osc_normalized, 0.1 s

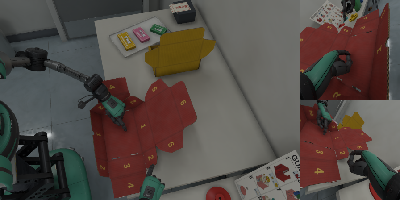R 543 -294 828, 24 30 -92, 59 71 39, 0, tips 33 78 94, 29 110 122, 5 40 64, -10 38 59, -22 37 55. L 492 38 790, 3 -3 -100, -57 82 -4, 0, tips 32 -78 94, 29 -110 121, 6 -40 64, -10 -37 58, -22 -38 55. Base. Camera 450 -546 1842, 18 51 -84, 94 -33 0

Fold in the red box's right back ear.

[0.034, 0.006, -0.011, 0.007, -0.005, -0.012, 1.00, 0.000, 0.000, 0.000, 0.000, 0.000, 0.000, 0.000, 0.000, 0.000, 0.000, 0.000, 0.000, 0.000, 0.000, 0.000, -0.002, 0.001, -0.020, 0.000, 0.000, 0.000, 1.00, 0.000, 0.000, 0.000, 0.000, 0.000, 0.000, 0.000, 0.000, 0.000, 0.000, 0.000, 0.000, 0.000, 0.000, 0.000, 0.000, 0.000, 0.000]
